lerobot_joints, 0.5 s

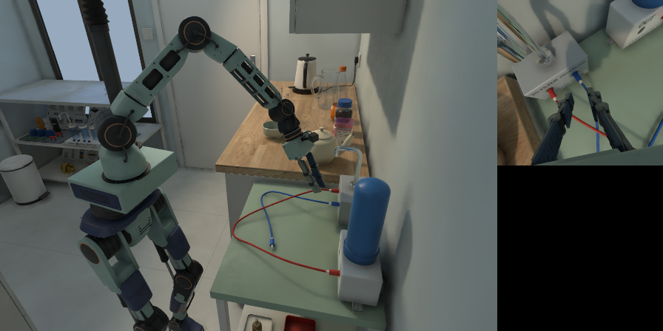R joints -53 45 -22 98 -24 20 70, 585 289 110, 51 -8 -86, -16 -99 0, 30. Torso joints 432. Camera 752 -616 716, -37 78 -50, 91 41 -4
{"j1.pos": -53.3, "j2.pos": 44.8, "j3.pos": -22.0, "j4.pos": 98.1, "j5.pos": -23.5, "j6.pos": 19.9, "j7.pos": 70.1, "grip.pos": 22, "t1.pos": 431.9}

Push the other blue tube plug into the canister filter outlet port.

{"j1.pos": -62.2, "j2.pos": 44.9, "j3.pos": -32.6, "j4.pos": 104.1, "j5.pos": -20.5, "j6.pos": 25.8, "j7.pos": 88.0, "grip.pos": 22, "t1.pos": 432.5}
